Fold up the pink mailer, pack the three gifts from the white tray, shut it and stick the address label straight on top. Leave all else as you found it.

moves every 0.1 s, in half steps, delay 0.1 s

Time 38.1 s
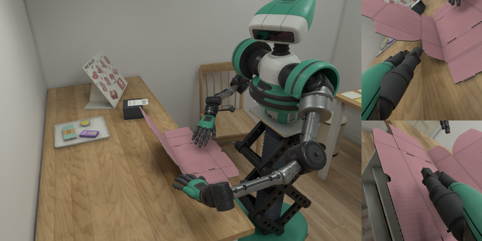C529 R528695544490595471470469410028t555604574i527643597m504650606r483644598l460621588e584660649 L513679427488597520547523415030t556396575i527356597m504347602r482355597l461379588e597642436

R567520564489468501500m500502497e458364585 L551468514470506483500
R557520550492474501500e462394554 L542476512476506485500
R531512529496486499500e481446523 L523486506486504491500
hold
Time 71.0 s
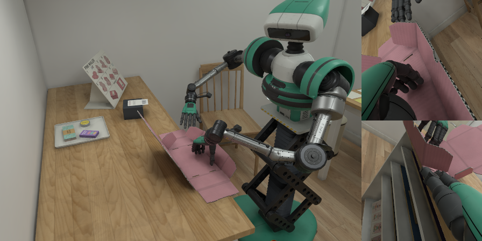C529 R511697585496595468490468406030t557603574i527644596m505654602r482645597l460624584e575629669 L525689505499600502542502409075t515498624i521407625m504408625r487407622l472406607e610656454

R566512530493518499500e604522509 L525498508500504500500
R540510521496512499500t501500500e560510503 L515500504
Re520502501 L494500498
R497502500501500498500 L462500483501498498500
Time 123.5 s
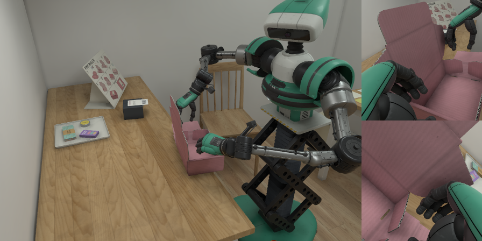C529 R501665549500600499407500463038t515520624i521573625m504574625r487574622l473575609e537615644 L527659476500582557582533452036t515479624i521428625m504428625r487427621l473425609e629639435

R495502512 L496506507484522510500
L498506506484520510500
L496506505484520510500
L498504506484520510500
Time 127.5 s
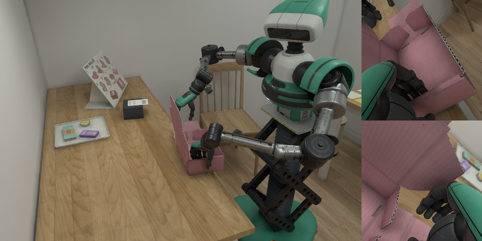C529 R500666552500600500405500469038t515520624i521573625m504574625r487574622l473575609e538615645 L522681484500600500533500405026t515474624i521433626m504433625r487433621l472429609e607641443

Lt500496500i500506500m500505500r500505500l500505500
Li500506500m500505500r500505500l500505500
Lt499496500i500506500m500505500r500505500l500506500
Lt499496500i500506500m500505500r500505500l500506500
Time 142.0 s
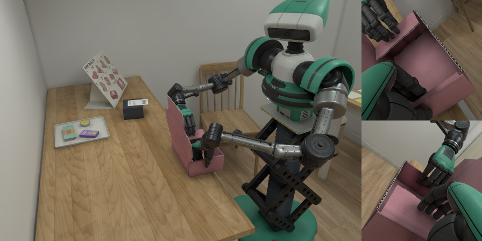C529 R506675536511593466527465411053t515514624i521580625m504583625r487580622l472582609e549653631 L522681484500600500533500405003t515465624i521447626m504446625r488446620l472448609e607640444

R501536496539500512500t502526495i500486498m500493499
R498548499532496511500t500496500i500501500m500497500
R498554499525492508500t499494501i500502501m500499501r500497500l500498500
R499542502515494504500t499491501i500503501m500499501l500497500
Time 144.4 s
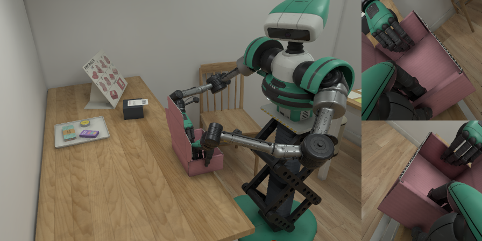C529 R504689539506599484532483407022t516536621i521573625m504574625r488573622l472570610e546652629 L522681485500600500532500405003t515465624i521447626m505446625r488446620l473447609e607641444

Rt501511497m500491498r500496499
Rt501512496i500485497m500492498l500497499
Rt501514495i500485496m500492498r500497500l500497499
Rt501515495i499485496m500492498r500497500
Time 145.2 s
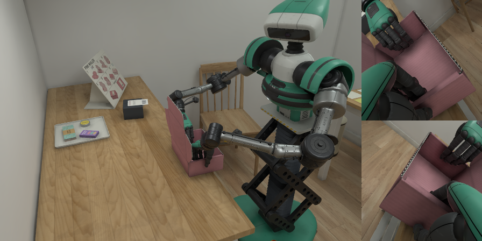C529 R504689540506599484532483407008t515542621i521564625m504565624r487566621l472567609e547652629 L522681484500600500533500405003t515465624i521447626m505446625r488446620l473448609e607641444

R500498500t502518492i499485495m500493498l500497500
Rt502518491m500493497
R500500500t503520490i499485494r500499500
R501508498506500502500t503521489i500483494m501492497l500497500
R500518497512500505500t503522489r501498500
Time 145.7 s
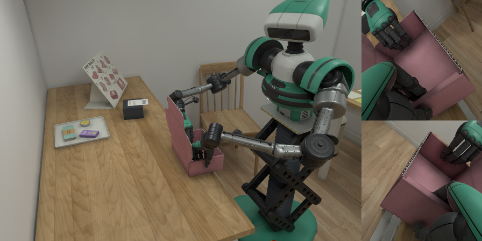C529 R504689540506599484532483407004t515544621i521562625m504563624r487564620l472565609e547652629 L522681484500600500533500405003t515465624i521447626m505446625r488446620l473448609e607641444

R501526496516500506500
R501532496517500504500t503524488i498482493m500491497r500498500l500496499
R500532497t504526486i498481493r500498500l500498500
R500528500t504527485r500498500l500498500
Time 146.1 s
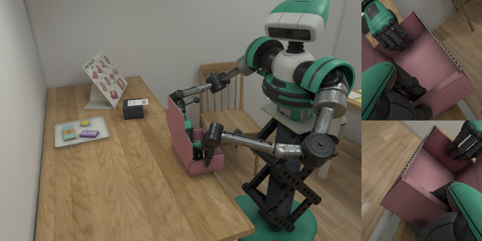C529 R504689539502600492533492406003t516544621i522561624m505562624r488563620l473563609e545651628 L523681484500600500533500405003t515465624i521447626m505446625r488446620l473448609e607640444

R500512500
R500500500t502520490i498486495m500494498e495492506
R500498500t501506497i499496498m500498499r500499500l500499500e495492503
Rt500499500i500501500m500501500r500501500l500501500
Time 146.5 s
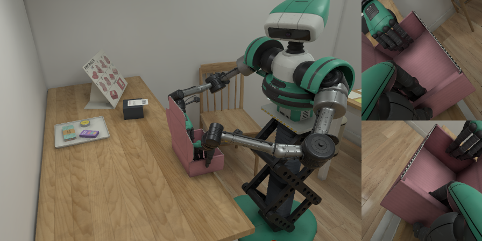C529 R504689539502600494533494406003t516543621i522561625m504562624r488563621l472563609e544650627 L522681484500600500533500405003t515465624i521447626m505446625r488446620l473448609e607641444

Rr500502500l500502500
Rt500499500i500501500m500502500r500503500l500503500
Rt500498500i500502500m500502500r500503500l500503500
Rt500490501i500506500m500506500r500506500l500508500
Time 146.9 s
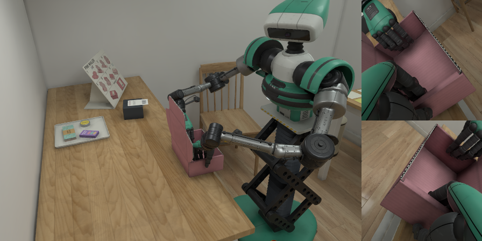C529 R504689539502600495533494406008t516541621i522564625m504564625r488565621l473565609e544650628 L522681484500600500533500405003t515465624i521447626m505446625r488446620l473448609e607641444

Rt499484502i500509500m500508500r500506500l500508500
Rt499486502i499507500r500504500
Rt499491502i499502501m500502501
R500490500i499499500
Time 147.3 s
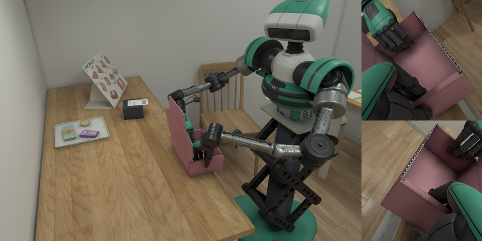C529 R504689539502600495533494406030t515527623i522572625m504572625r488571621l473573609e544650628 L522681484500600500533500405003t515465624i521447626m505446625r488446620l473448609e607640444

R500458500t500498500
R498422499t500499500 Lt503463481l500502499
R498402499
R500408500
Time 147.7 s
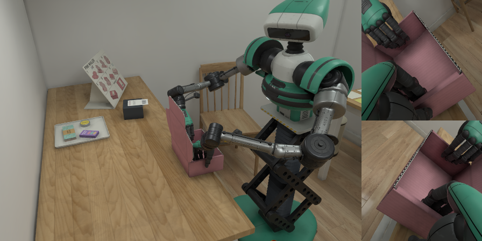C529 R504681539502600495533494406033t515523624i521571625m504572625r488572621l473574609e542648628 L522681484500600500533500405003t515465624i521447626m505446625r488446620l473448609e607640444

R500442500
hold
hold
R500502503500502500500
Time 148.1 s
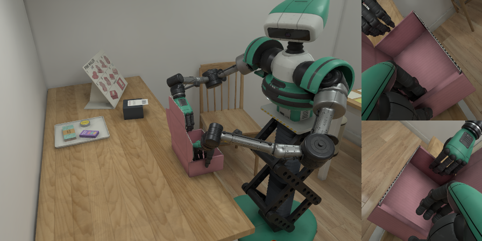C529 R504669539502600495533494406034t515523624i521571625m504572625r488572621l473574609e540644628 L522681484500600500533500405003t515465624i521447626m505446625r488446620l472448609e607640444

R495504519491508498500
R490508534485512496500
R493520530485510496500
R497530513
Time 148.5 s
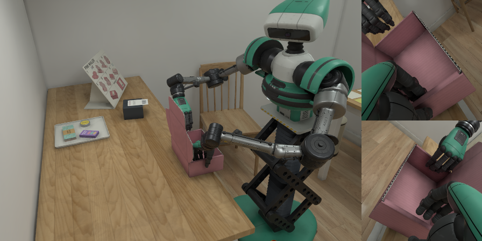C529 R502670543503599488528488405034t515523624i521571625m504572625r488572621l473574609e542645632 L522681484500600500533500405003t515465624i521447626m505446625r488446620l472448609e607640444

R500536500
R500538500
R499540502i500501501
R497534503 Ll502502499
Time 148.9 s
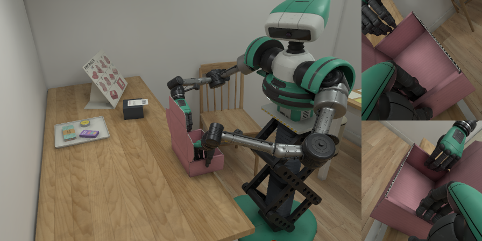C529 R502673543503599483527483405032t515523624i521570624m504570624r488572621l473574609e545647634 L523681484500600500533500405003t515465624i521447626m505446625r488446620l472448609e607640444

R497520503i500502502
R497506503m499502502
R499490502
R500474500506502500500i500502501
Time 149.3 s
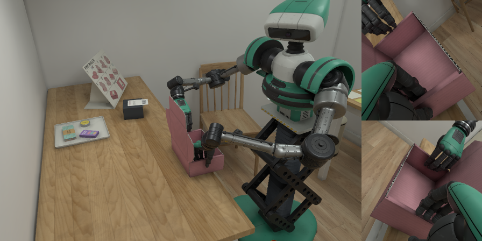C529 R502672544504599485527484405034t515523624i521571626m504572625r488572621l473574609e545647634 L522681484500600500533500406003t515465624i521447626m505446625r488446620l473448609e607641444

R504450493502514501500i500501500
R507436488496528502500i500499499m500499499
R509428486493538502500 Lt503463481m499507496l500501500
R510430488493538499500
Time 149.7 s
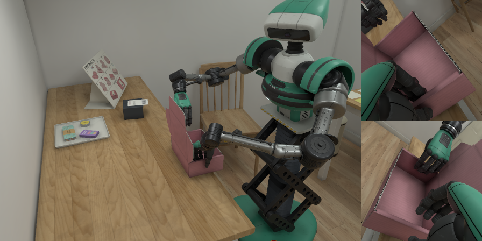C529 R503662542502599483515483402034t515523624i521571626m503572625r488572621l473574609e544645635 L522681484500600500533500405003t515465624i521447626m505446625r488446620l473448609e607641444

R510430485493538499500
R510430485492538501500
R509428484493538502500e494478513
R507430485493538502500
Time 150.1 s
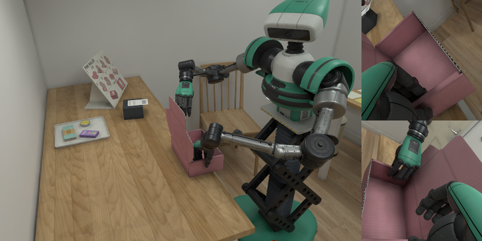C529 R505648539497598478488478403034t515523624i521571625m504571625r488572621l473574609e544642639 L522681484500600500533500405003t515465624i521447626m504446625r488446620l473447609e607641444

R505434481493538502500
R502436478493538502500
R501440474493538502500
R496442473492538504500
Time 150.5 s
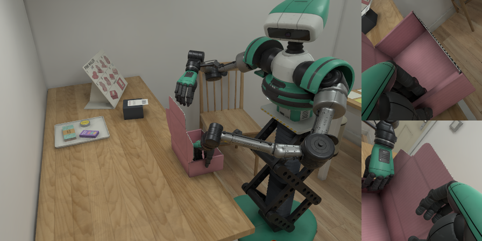C529 R505634535489596476464473411034t515523624i521571625m504571625r488572621l473574609e542638639 L522681484500600500533500406003t515465624i521447626m504446625r488446620l473447609e607640444

R494444469492538506500
R490446468492538506500
R491446467493538505500
R489448467493538505500
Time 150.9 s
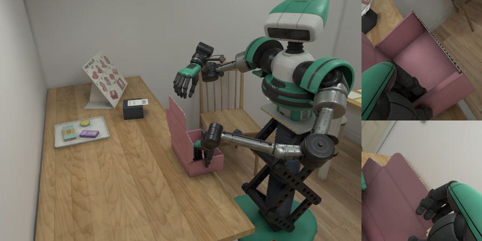C529 R504623529480594474443467425034t515523624i521571625m504572625r488572621l473574609e536635630 L522681484500600500533500405003t515465624i521447626m504446625r488446620l473447609e607640444

R480452462495540506500
R468460455495538506500
R444478445496534505500
R430498444500526503500
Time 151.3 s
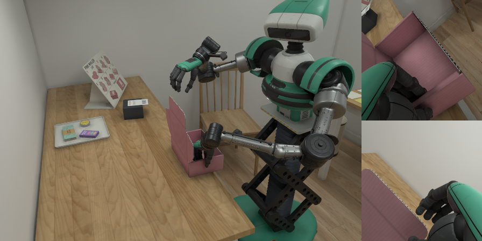C529 R498614521471593477426463444034t515523624i521571625m504572625r488572621l473574609e530631616 L522681484500600500533500405003t515465624i521447626m504446625r488446620l473447609e607640444

R447506461502516501500
Ll500502499
hold
R500502503
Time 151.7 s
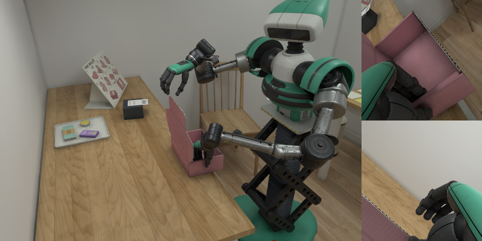C529 R490615514468593481421463451034t515523624i521571625m504572625r488572621l473574609e528628606 L522681484500600500533500405003t515465624i521447626m504446625r488446620l472448609e607640444

hold
R500514500t500504500i500495500m500496500r500496501l500495500
R500534500
R500554500t500504500m500496500r500496500
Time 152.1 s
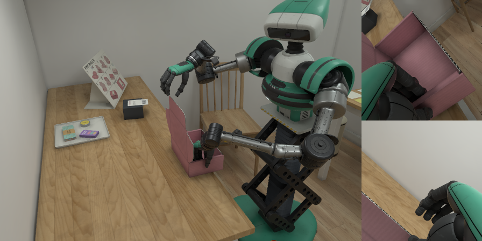C529 R490616515468593481421463451029t515525624i521569625m504569625r488570622l473571609e528629607 L522681484500600500533500405003t515465624i521447626m504446625r488446620l472448609e607640444

R497560500t501503500m501500500
R497548500500498500500t500501500m500499500
R500524500t500503499i500498499m500499500
Rt501508498i500495499m500497500
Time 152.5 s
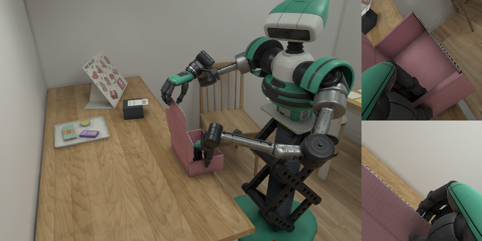C529 R489627515468593480421463451024t515528624i521566625m504567625r488567621l473569609e530634610 L522681484500600500533500405003t515465624i521447626m504446625r488446620l472448609e607641444

Rt500499500i500501500m500499500
R500500500t500501501i500498501m500496500r500496500l500495500
Ri500498501m500496500
Rt500502500i500496500m500496500r500496500l500495500
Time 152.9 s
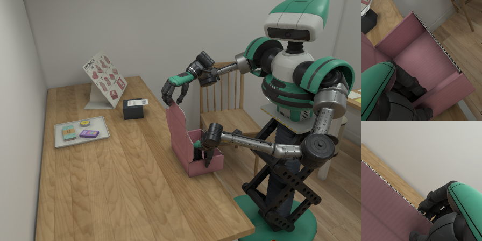C529 R489627515468593480422463451019t515530624i521564625m504564625r488565621l473566609e531635610 L522681484500600500533500405003t515465624i521447626m504446625r488446620l472448609e607640444

Rt500504500i500495500m500496500r500495500l500495500
Ri500495500m500496500l500495500
Rt500503500i500495500m500496500r500495500l500495500
Rt500504500i500494500m500495500r500495500l500495500
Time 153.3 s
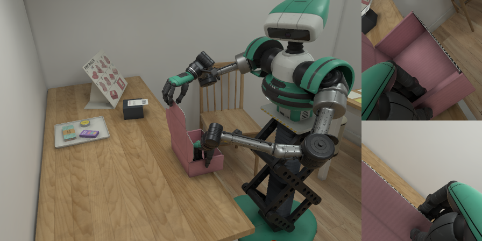C529 R489627515468593480421463451009t515534624i521558626m504559625r488559621l473560609e531635610 L522681484500600500533500405003t515465624i521447626m504446625r488446620l472448609e607640444

Ri500495500m500495500r500495500l500495500
Rt500504500i500495500m500495500r500495500l500495500
Rt499500500i500498499m500498500r500495500
Rt500506498i499495498r500494500l500496500
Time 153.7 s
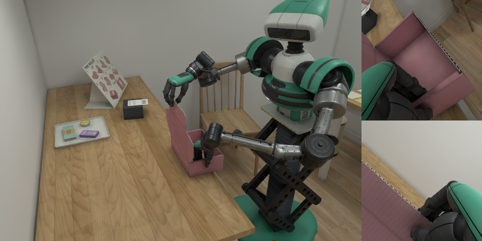C529 R489627515468593480421463451003t515535625i521554627m504553625r488553622l473554609e531635610 L522681484500600500533500405003t515465624i521447626m504446625r488446620l472448609e607640444

Rt501512496i499493497m500500499
Rt501516495i499492497m500499499r500498500 Lt502463481i498527485
Rt501514495m500499499
R505500504495500506500t501514495i500490496m500498499r500499500l500499500e503502515
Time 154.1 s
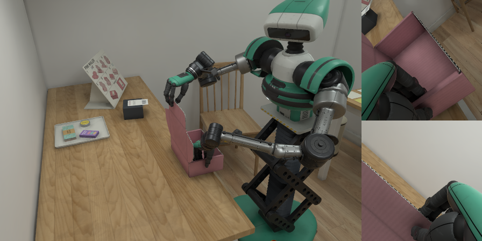C529 R489627515468593480421463451000t516538624i521553626m504552624r488549622l473551609e531635610 L522681484500600500533500405003t515465624i521447626m504446625r488446620l472448609e607641444

R513500506487500518500e510514532
R521502510481500529500r500498499e520526545
R525504511480500533500r500497498e524534546
R528506510479500534500e528534547
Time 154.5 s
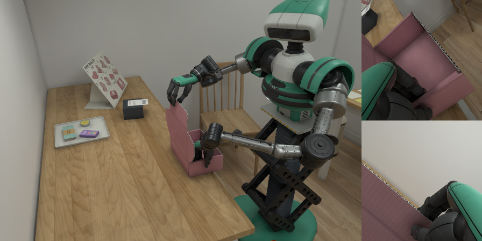C529 R492627516456586473427448455000t516538624i522553626m504552624r487548622l472550610e532637615 L522681484500600500533500406003t515465624i520447626m504446625r488446620l472448609e607641444

R529508512477500533500
R532510511479500532500
R532512511479500532500
R529516512477500533500
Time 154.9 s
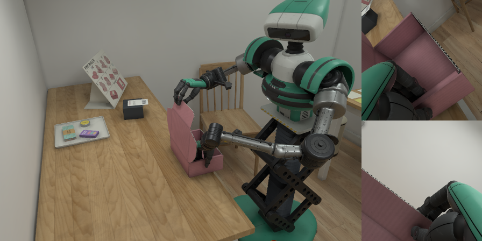C529 R497628518439569462441428464000t515537624i522553626m504551624r487548621l472551610e538644624 L522681484500600500533500406003t515465624i520447626m504446625r488446620l472448609e607640444

R527520512477498533500i498490497r501498499l501498499
R524524509479500534500
R518526507477500533500
R512532505477500533500e538532517
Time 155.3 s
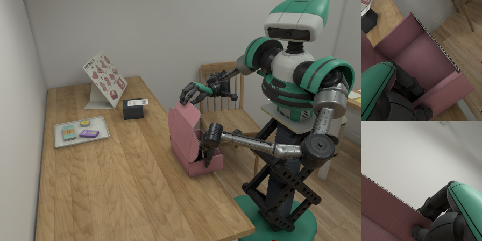C529 R502630520425547454460412475000t515537624i521554626m504551624r487549622l472551610e547651631 L522681484500600500533500406003t515465624i520447626m503446625r488446620l472448609e607641444

R506536502479500532500e534528510
R500542500479500532500e530526502
R496546499479500532500e525526492
R488558495479500532500e514522483
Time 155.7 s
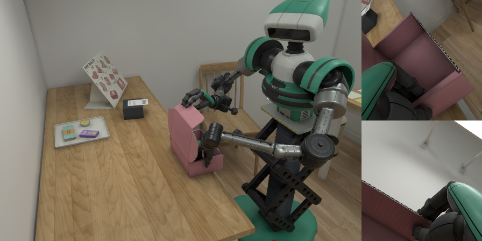C529 R504635520417522448482402488000t514539624i521552626m504552624r487550622l472551610e554657634 L522681484500600500533500406003t515465624i520447626m503446625r488446620l472448609e607641444

R478568492478500529500
R478562492485500521500
R487538494492500509500
R493522496t502507498i500495498m500497499r501495498
